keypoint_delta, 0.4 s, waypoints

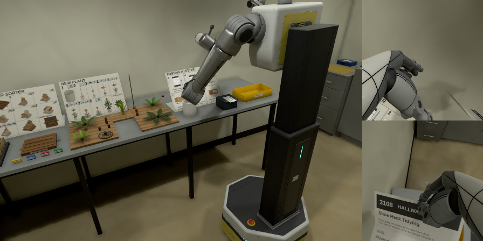R 559 297 2102, -61 77 19, 79 60 10, 0, tips 20 57 127, 24 67 135, 4 63 131, -12 73 131. L 168 259 1645, 58 19 79, 79 11 -60, 104, tips 9 10 133, 25 -112 135, 6 -113 135, -11 -113 131. Base. Camera 1530, -2 47 88, 100 5 0

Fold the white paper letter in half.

R503501501499499500499499500t505524484i498480491m502485491r500500500 L503499501499501500499500500 B500500394
